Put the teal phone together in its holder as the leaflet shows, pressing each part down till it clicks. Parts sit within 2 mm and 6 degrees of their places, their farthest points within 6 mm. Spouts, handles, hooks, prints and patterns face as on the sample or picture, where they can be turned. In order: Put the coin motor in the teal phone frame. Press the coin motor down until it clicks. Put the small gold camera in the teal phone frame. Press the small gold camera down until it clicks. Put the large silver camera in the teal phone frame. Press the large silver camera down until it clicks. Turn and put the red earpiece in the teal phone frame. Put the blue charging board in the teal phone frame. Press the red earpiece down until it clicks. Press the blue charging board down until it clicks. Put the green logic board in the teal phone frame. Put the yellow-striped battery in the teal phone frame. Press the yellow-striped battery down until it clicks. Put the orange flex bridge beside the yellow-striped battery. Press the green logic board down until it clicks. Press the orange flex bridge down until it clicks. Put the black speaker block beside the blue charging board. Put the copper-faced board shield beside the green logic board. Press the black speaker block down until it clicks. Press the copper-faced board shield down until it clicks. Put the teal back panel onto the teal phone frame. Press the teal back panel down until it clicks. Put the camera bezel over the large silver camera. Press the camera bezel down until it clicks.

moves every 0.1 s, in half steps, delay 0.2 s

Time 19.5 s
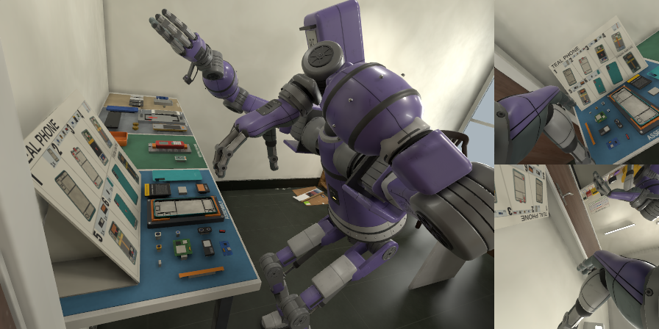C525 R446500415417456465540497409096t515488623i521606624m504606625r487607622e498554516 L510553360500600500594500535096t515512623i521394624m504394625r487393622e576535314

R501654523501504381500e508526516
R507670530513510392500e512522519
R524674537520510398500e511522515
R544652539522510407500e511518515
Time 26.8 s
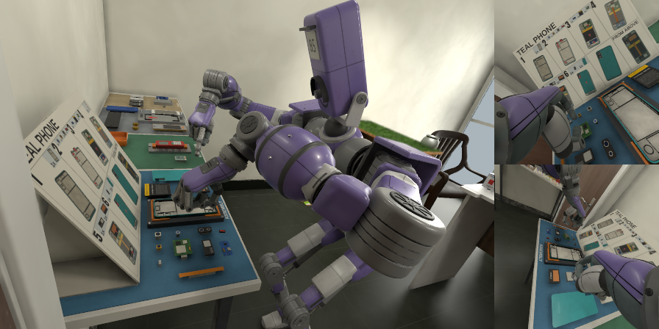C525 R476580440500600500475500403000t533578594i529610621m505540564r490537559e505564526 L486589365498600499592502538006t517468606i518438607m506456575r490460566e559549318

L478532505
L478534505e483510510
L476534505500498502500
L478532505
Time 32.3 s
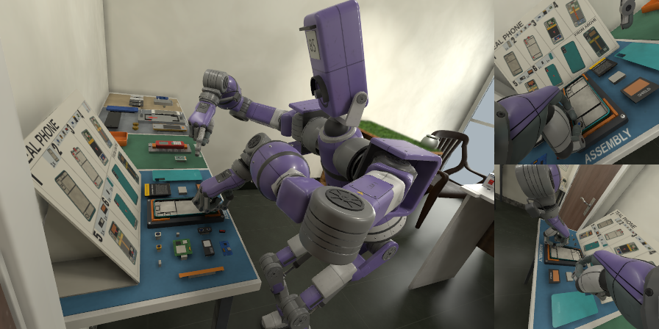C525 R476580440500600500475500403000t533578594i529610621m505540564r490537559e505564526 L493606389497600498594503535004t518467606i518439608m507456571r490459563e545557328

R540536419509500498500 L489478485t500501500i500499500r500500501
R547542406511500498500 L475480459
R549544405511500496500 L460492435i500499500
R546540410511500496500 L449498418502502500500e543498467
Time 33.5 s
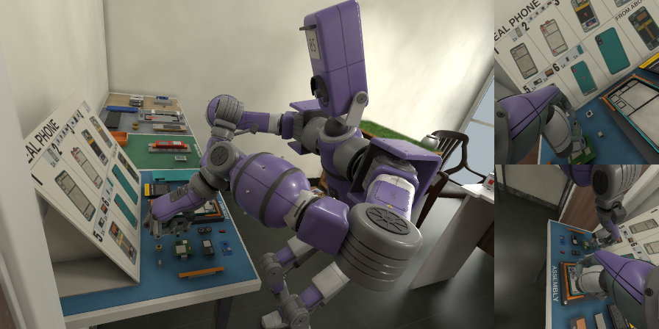C525 R493596407503599513475514404000t533578594i529610621m505540564r490537559e489570493 L472603357497600499595503532005t518468606i518438608m507456574r490460566e557557318

hold
L500500500500502500500
hold
hold
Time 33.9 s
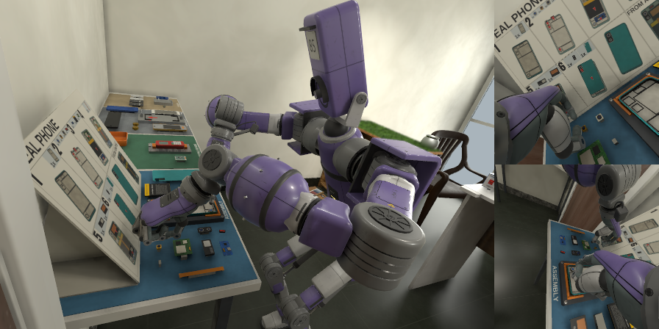C525 R493596407503599513475513404000t533578594i529610621m505540564r490537559e489570493 L470602353497600499594503533005t518468606i518438608m507456574r490460566e557556318

R500512500502500499500
R501522502
R501524502
R501518502 L500502502500498500500
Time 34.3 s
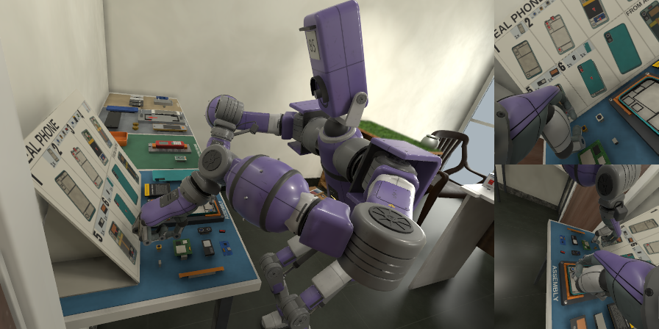C525 R493596407503599514475514404000t533578594i529610621m505540564r490537559e489571493 L470602353497600499595503532005t518468606i518438608m507456574r490460566e557556318

R500516500 L500516502500496500500
R500516500 L500528502500494500500
R500520500e502504509 L500532500
R500528502 L500526500t500498501i500503500
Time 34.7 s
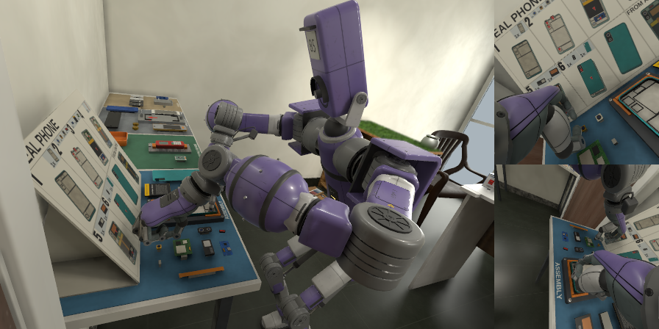C525 R494601407504599514475515404000t533578594i529610621m505540564r490537559e490573494 L470604353497600499594503533005t518468606i518438608m507456574r490460566e557557318

R501534504 L500516500t500496500i501505500
R501540504i499499501 Lt500496500
R499540504i499497501 L497502497t500497500i501505500
R500542502i499496502 Lt500498500i500505500
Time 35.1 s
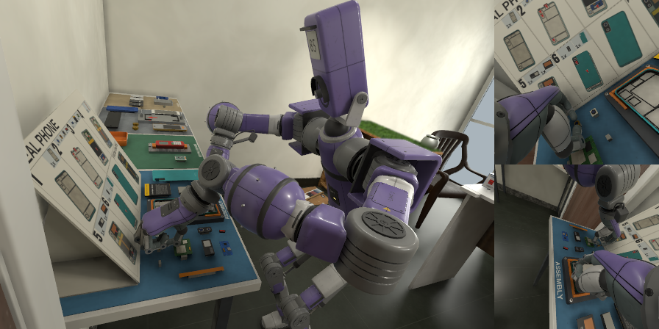C525 R494603407503599510475511404000t533578594i529612620m505540564r490537559e491574496 L470609354497600499594504535003t518466606i518440608m507456574r490460566e557559319

Ri499495502 Li500505500
R500536500i498496502 Lt500503500i500501500
R500522500i498495502 Lt500500498i500502498m500500499r500500499
R500506500519500496500 Lt501498498i501503498m500500497r500500497
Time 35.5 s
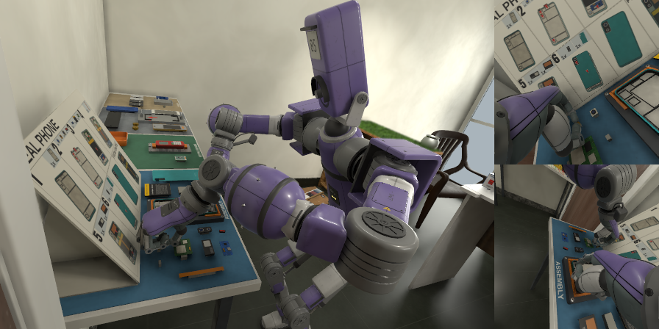C525 R494603407502600506475506403000t533578594i530613620m505540564r490537559e492575499 L470608354497600498594504535000t518464607i519445609m507456574r490460566e557559319

R499490498i498495503 Lt501496498i501504498
R499474498i499495503 L498498500t500496499m500500497r500500497
R499462498i499494502 L500486500m500500497r500500497
R492460500i500499500 L499472506m500500497
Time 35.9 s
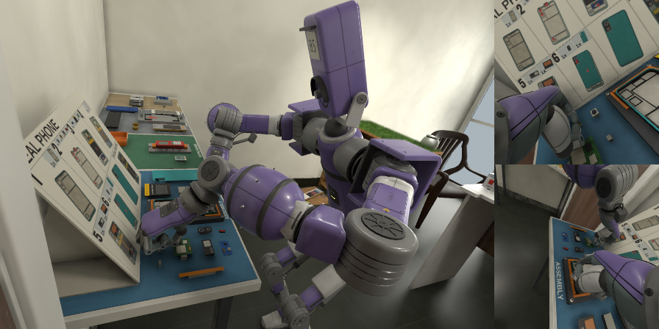C525 R494602407503599510475510404000t533578594i529611621m505540564r490537559e491574497 L470609353497600499594503535000t518465606i519447607m507456571r490460563e557559318

R462470503i501502499 L497466530m500500497r500500497
R432486511i501504499 L495474558
R410494514 L491488582m500500497r500499498e455486533
R404498514i500501499 L490496594e444488544
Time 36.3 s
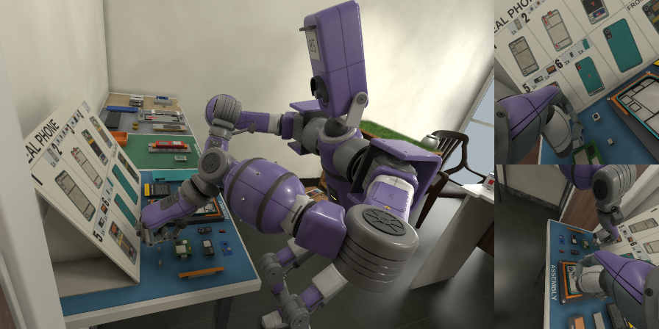C525 R491595407504599514475514404000t533578594i528607622m505540564r490537559e489570494 L470604356497600499594504535000t517464606i519447608m507456568r490460560e555558319

R413500512 L491502590e449494543
R430500510 L493506574m500499499r500499499
R452500505 L494510550
R472500504 L496510526
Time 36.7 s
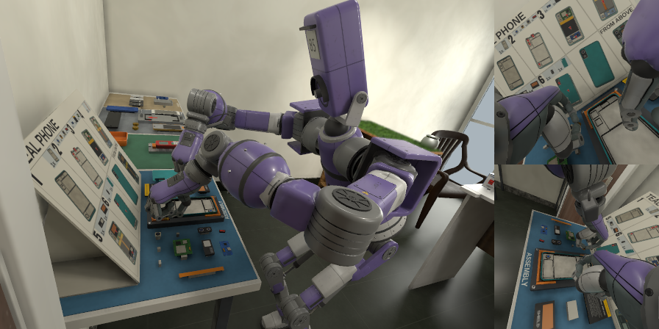C525 R472594410504599514475515404000t533578594i528609621m505540564r490537559e489569494 L468603373497600498594504535000t517464606i519447608m507456565r490459558e545556327

R487500501 L500508508
hold
hold
hold
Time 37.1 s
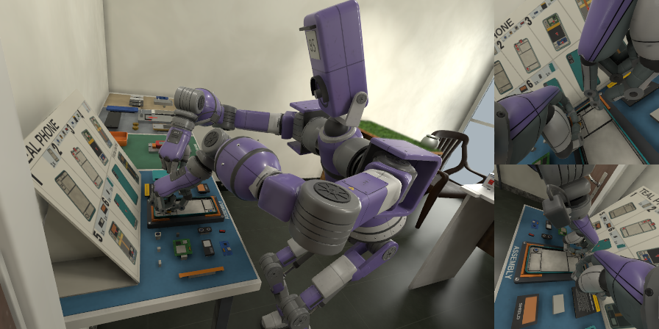C525 R465594411504599514475515404000t533578594i528609621m505540564r490537559e489569493 L467604380497600498594503535000t517464606i519447608m507455564r490458557e541557331

R498502518 L496502499501500502500
R494502536 L497506497503500505500t501497499
R493500539 Lt500499500i500501500
R495500532 Lt500501500i500499500
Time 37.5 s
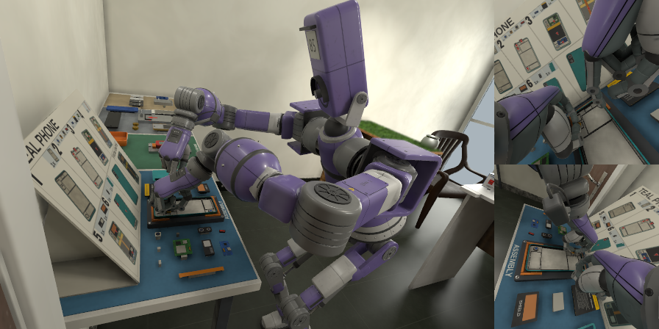C525 R465594413504599514475515404000t533578594i528610621m505540564r490537559e489569494 L467605380496600499594504535000t517464606i519447608m507455564r490458557e541557331

R498500516 L500500500t500502500i500498500
R501500506 Lt500503500i500497500
Lt500506500i499492500m500501504r500501503
L500498500t500503500m500500506r500501505
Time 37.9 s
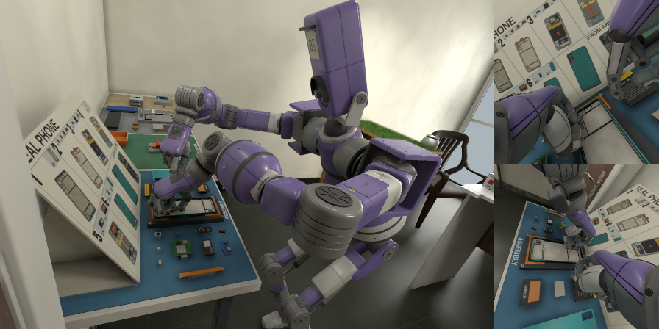C525 R464594418504599514475514404000t533578594i528610621m505540564r490537559e491569500 L467605380495600500594505535000t517465606i519446608m507455564r490458557e542558330

L500482500t500501500m500501507r500502506
L502468500500502500500t500501500i499496500m500500505r500501505
L504470501500514500500m499500504r500500504
L506486501500526500500r500500502
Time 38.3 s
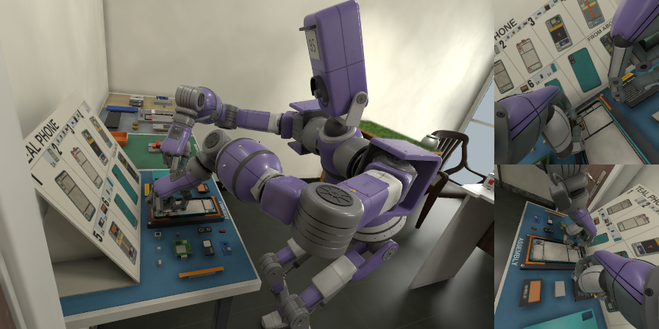C525 R464594418504599514475514404000t533578594i528610621m505540564r490537559e491569500 L467603380495600500594505535006t517469606i518439608m507456571r490460563e542557330

L506496501500534500500e521496480
L506498501500540500500
L504498501498542500500
L504498501500542500500
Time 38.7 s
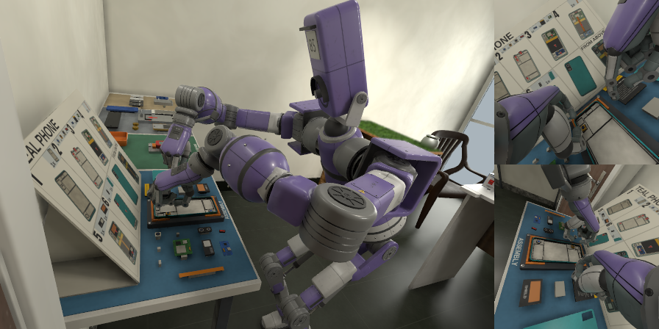C525 R464594418504599514475514404000t533578594i528610621m505540564r490537559e491569500 L468600380495600501599505516009t517470606i518436608m506456574r490460566e545555328

L504500501500540500500
L504500501500540500500
L504498501500540500500
L504498501500540500500
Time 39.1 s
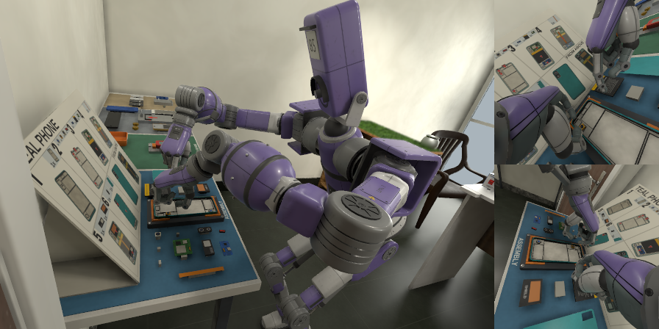C525 R464594418504599514475514404000t533578594i528610621m505540564r490537559e491569500 L469600381495600501599505487009t517470606i518436608m506456574r490460566e549556324

L504500501500540500500e510500492
Re500494502 L506502501498540500500
L506500501498540500500
L505498503500540498500
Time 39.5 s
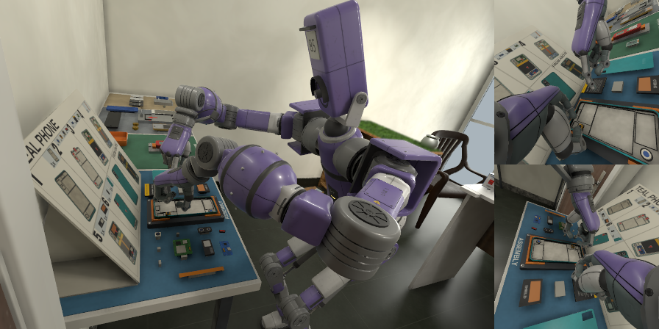C525 R464594418504599514475514404000t533578594i528610621m505540564r490537559e491569500 L469599381496600502591505459009t517470606i518436608m506456574r490460566e551557322

L504500501500540498500
L504500501500540500500
L504502501498534500500
L504502501498526500500
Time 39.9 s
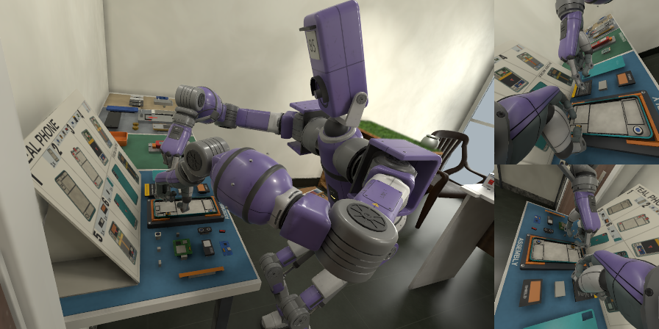C525 R464594418504599514475514404000t533578594i528610621m505540564r490537559e491568500 L471599381497600503576504435009t517470606i518436608m506456574r490460566e551559322

L502500500500514500500
hold
hold
hold
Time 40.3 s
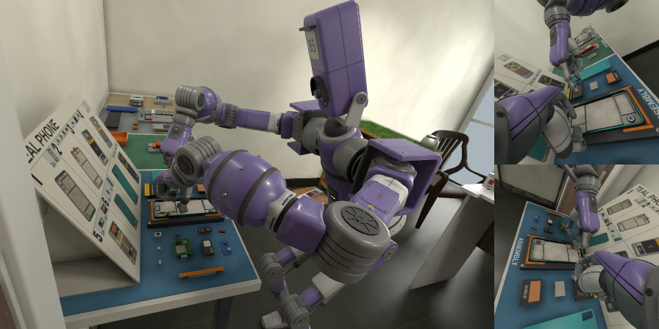C525 R464594418504599514475514404000t533578594i528610621m505540564r490537559e491569500 L471599381498600503565504424009t517470606i518436608m506456574r490460566e550561323

R501508486496500501500 L509498486
R505516468493500503500 L520494468
R513522445489500502500 L534488442
R519522428485500503500 L546486427e558492462
R518520424485500505500 L549484423
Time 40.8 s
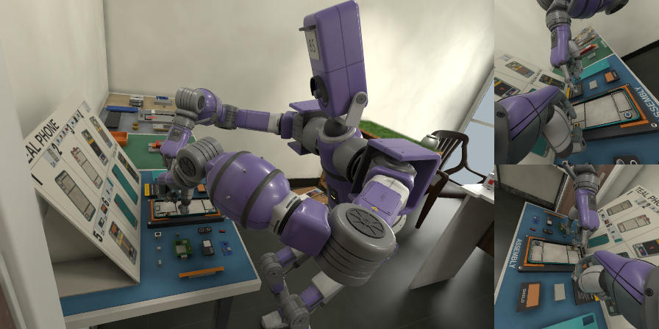C525 R464596416503599512475512404000t533578594i528610621m505540564r490537559e491570499 L473599379498600503565504424009t517470606i518436608m506456574r490460566e552561322

R516516434486500505500 L543486432
R510518457491500502500 L532488450
R504518482496500501500 L519494470r500500501
R501514496 L507498487
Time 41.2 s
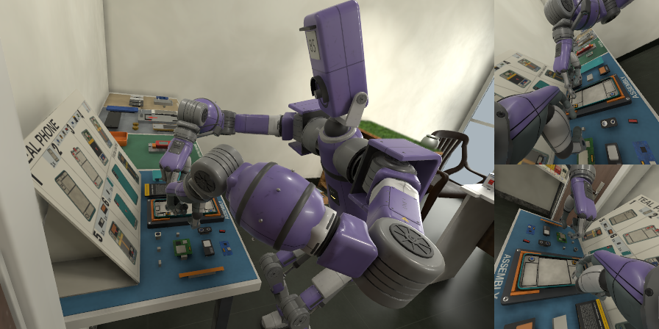C525 R468600401501600502475502403000t533578594i528610621m505540564r490537559e489574492 L482596364497600503565504424009t517470606i518436608m506456574r490460566e564560314

R500510500 L501500496
hold
R498502501
hold
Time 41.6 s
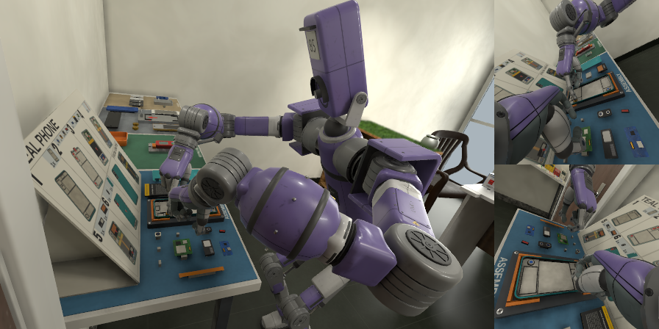C525 R468603398500600500475500403000t533578594i529610621m505540564r490537559e490576491 L485595360498600503565504424009t517470606i518436608m506456574r490460566e567560313

hold
hold
Ri500499501 L500500500
hold
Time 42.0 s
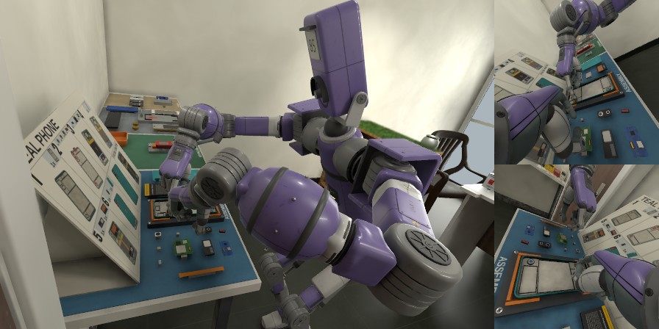C525 R468603398500600500475500403000t533578594i529610621m505540564r490537559e490577491 L485595360498600503565504424009t517470606i518436608m506456574r490460566e567560313

Ri500500501
R500500500
hold
R498496500i500499500
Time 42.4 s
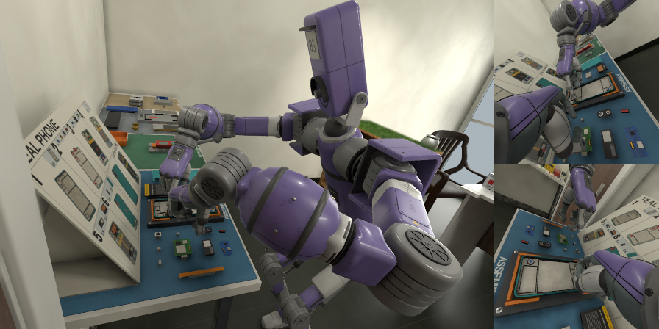C525 R468603398500600500475500403000t533578594i529610622m505540564r490537559e490576491 L485595360498600503565504424009t517470606i518436608m506456574r490460566e567560313

R498494500
R500488498
R500484498i500501499
R499476494509500498500
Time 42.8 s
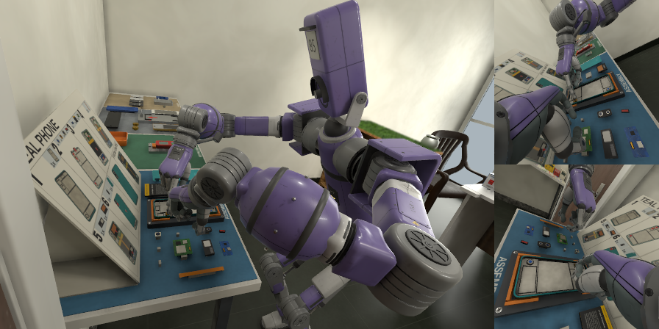C525 R468602399500600500475500403000t533578594i529609622m505540564r490537559e490576491 L485595360498600503565504424009t517470606i518436608m506456574r490460566e567560313

R496474491517500496500
R496474489520498494500
R498480491517498496500
R499488496
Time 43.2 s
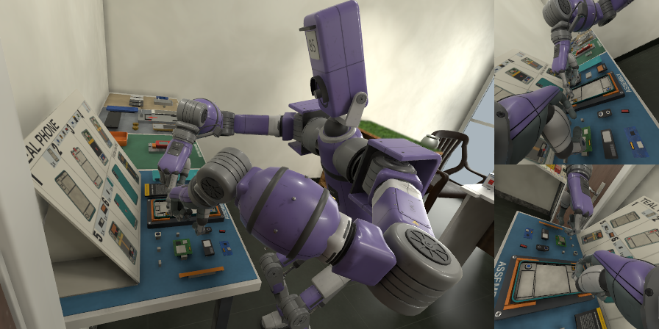C525 R468598398502600506475506403000t533578594i529610621m505540564r490537559e488572487 L485595360498600503565504424009t517470606i518436608m506456574r490460566e567560313

hold
hold
hold
R500512502e501498506 L485506503500508500500
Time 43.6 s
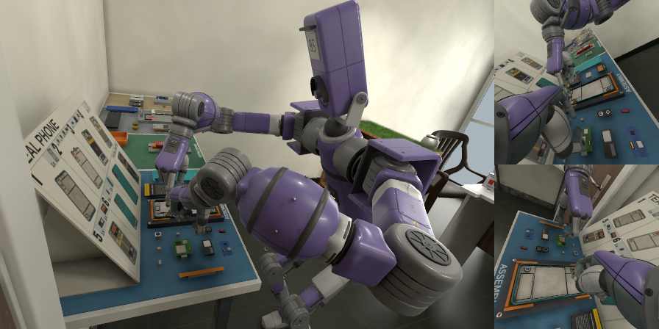C525 R467595397503599513476514404000t533578594i529610621m505540564r490537559e487569481 L485595360498600503565504424009t517470606i518436608m506456574r490460566e567560313

R501524502 L468514507500518500500
R500524502 L450520511498526500500
R500520502 L438524512498532500500
R500514500 L436526512500534500500
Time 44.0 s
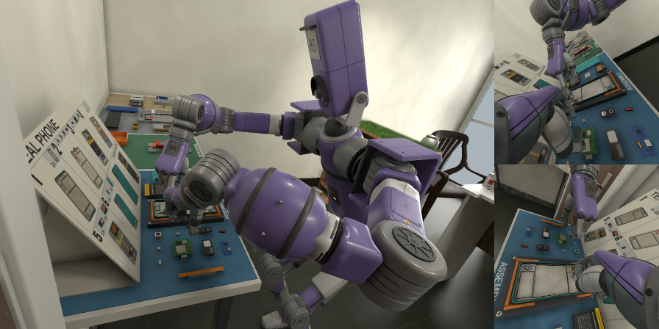C525 R467598397503599513476514404000t533578594i529610621m505540564r490537559e487569483 L481597361498600503559504419009t517470606i518436608m506456574r490460566e564561315

R502516500 L440524511500532502500
R502522500 L455518508500524502500
R501526502 L472512506498516501500
R501534504 L487506503
